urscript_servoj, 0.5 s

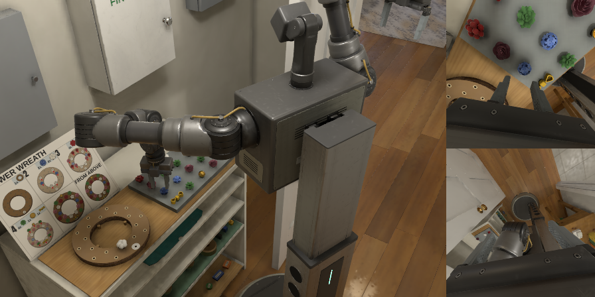R joints 159 -14 34 119 76 93 -161, 31 -373 1486, 2 11 -99, -100 -7 -3, 110. L joints 90 50 -116 122 -67 -13 118, 401 331 932, -1 0 -100, -66 -75 0, 43. Torso joints 840. Base. Camera -736 764 2031, 67 -42 -62, -55 -83 -3
servoj([2.7670, -0.2523, 0.5999, 2.0832, 1.3279, 1.6317, -2.8078]) # right
rq_move(0) # right
servoj([1.5715, 0.8753, -2.0330, 2.1273, -1.1763, -0.2341, 2.0539]) # left
rq_move(155) # left
set_torso([0.840])
set_base([0.000, 0.000, 0.0000])

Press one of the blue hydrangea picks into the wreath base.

servoj([2.7673, -0.2512, 0.6019, 2.0828, 1.3277, 1.6309, -2.8067]) # right
servoj([1.5462, 0.8136, -2.0434, 2.0806, -1.1438, -0.2516, 1.9660]) # left
set_base([0.000, 0.000, 0.0002])
